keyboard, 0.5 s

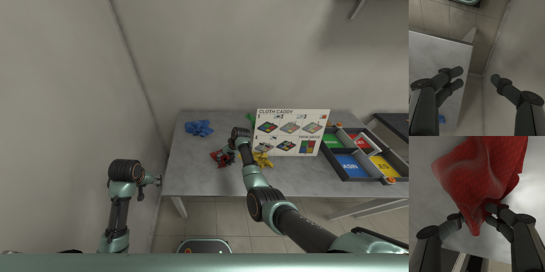R 114 715 420, -26 96 -8, 97 26 -2, 26, tips 0 -22 146, 12 21 147, -12 21 147. L -249 624 251, 0 98 21, -98 3 -17, 44, tips 0 31 145, 12 -30 147, -12 -30 146. Base. Head 0 49. Camera 1552, 0 75 66, 100 0 0

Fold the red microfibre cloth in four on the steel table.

R> d1 r28 q1 x7 thumb 0 10 -3 index 0 -8 -2 middle 0 -7 -2
